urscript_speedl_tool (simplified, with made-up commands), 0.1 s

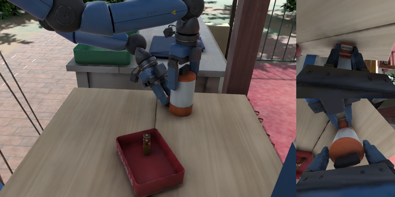R 112 345 697, 0 100 0, 72 0 69, 88. L 74 435 737, 52 70 -49, 69 0 73, 32. Base. Camera 457, 0 51 86, 100 -1 0

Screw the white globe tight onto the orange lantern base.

right: speedl(in_tool([0.000, 0.000, 0.000, 0.00, 0.00, 0.00]), a=5)
right: rq_move(26)
left: speedl(in_tool([0.000, 0.000, 0.000, 0.00, 0.00, 0.00]), a=5)
left: rq_move(255)
set_base([0.000, 0.000, 0.00])
